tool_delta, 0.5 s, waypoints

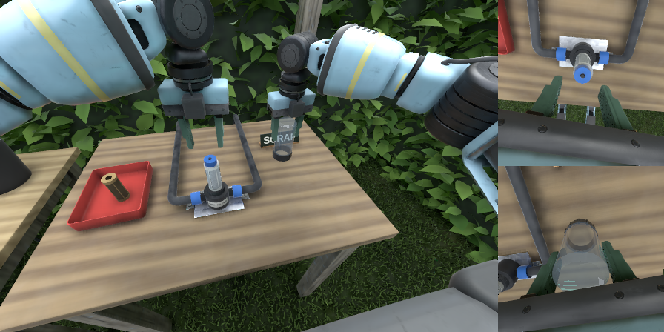R 107 305 453, 0 100 0, 96 -1 28, 58. L -93 232 316, -1 100 0, 100 1 7, 52. Base. Camera 451, 0 69 72, 100 0 0

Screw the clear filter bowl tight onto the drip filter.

R496479390499500481490 L466417481500500484500 B500500500
